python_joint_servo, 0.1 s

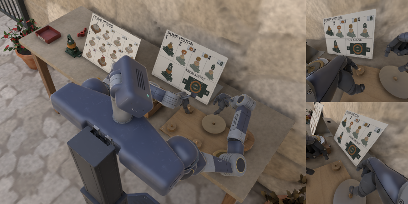R joints 27 58 -53 60 77 -71 -13, 603 -85 118, -25 34 -91, 80 60 0, 34, tips 15 13 125, 15 81 125, 6 44 74, -10 40 66, -22 39 60. L joints 23 71 -97 103 26 -88 128, 514 30 118, 25 -34 -91, -80 -60 0, 33, tips 14 -13 125, 15 -80 126, 6 -44 75, -10 -40 66, -21 -39 60. Torso joints 638. Base. Camera -357 -465 1315, 49 42 -76, 65 -76 0
right.servo_j([0.469, 1.016, -0.925, 1.048, 1.340, -1.239, -0.231])
right.gripper.move(0.034)
right.move_thumb(0.015, 0.013, 0.125)
right.move_index(0.015, 0.081, 0.125)
right.move_middle(0.006, 0.044, 0.074)
right.move_ring(-0.010, 0.040, 0.066)
right.move_little(-0.022, 0.039, 0.060)
left.servo_j([0.409, 1.236, -1.687, 1.801, 0.459, -1.538, 2.239])
left.gripper.move(0.033)
left.move_thumb(0.014, -0.013, 0.125)
left.move_index(0.015, -0.080, 0.126)
left.move_middle(0.006, -0.044, 0.075)
left.move_ring(-0.010, -0.040, 0.066)
left.move_little(-0.021, -0.039, 0.060)
torso.move(0.638)
base.move(0.000, 0.000, 0.000)

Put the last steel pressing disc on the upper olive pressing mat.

right.servo_j([0.483, 1.035, -0.897, 0.877, 1.406, -1.270, -0.453])
right.move_thumb(0.015, 0.014, 0.125)
right.move_little(-0.021, 0.039, 0.060)
left.servo_j([0.199, 1.190, -1.669, 1.623, 0.421, -1.570, 2.324])
left.gripper.move(0.034)
left.move_thumb(0.015, -0.013, 0.125)
left.move_index(0.016, -0.080, 0.126)
left.move_ring(-0.010, -0.040, 0.065)
torso.move(0.639)
